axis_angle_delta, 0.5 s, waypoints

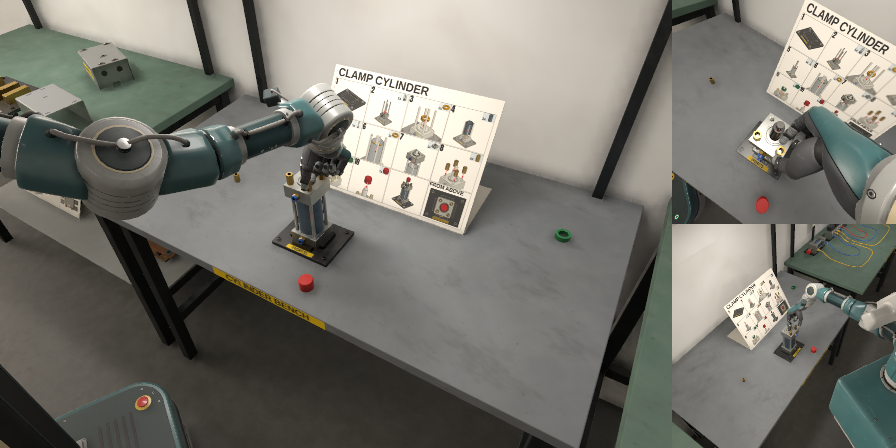R 660 -91 192, -36 12 -93, 75 63 -21, 9, tips 15 29 124, 15 64 126, 6 43 74, -10 40 66, -22 39 60. Base. Camera 381 -809 771, 31 67 -67, 88 -46 -6

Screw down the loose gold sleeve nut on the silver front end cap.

position: -0.1 -0.2 0.1; rotation: 0.23 -0.16 0.96 0.3; gripper: 0.7; thumb: 0.0 0.3 0.0; index: 0.0 -0.3 0.0; middle: 0.0 0.0 0.0; ring: 0.0 0.0 0.0; little: 0.1 0.0 0.0
base: 0.0 0.0 0.0
